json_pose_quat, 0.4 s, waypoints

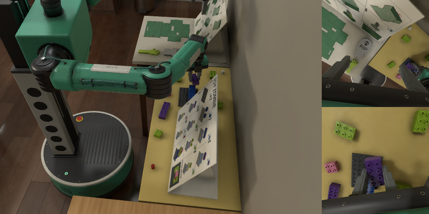R 646 3 88, 2 0 -100, 98 21 2, 31. L 664 272 325, -1 0 -100, 35 -94 0, 110. Camera 485 -1036 1061, 0 66 -75, 100 0 0
{"right": {"position": [0.646, 0.003, 0.088], "rotation": [0.009, 0.627, 0.779, 0.005], "gripper": 0.031}, "left": {"position": [0.664, 0.272, 0.325], "rotation": [0.002, 0.984, 0.178, -0.003], "gripper": 0.110}}

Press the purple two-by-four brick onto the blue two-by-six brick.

{"right": {"position": [0.635, -0.043, 0.083], "rotation": [0.008, 0.724, 0.690, 0.003], "gripper": 0.000}, "left": {"position": [0.665, 0.272, 0.325]}}
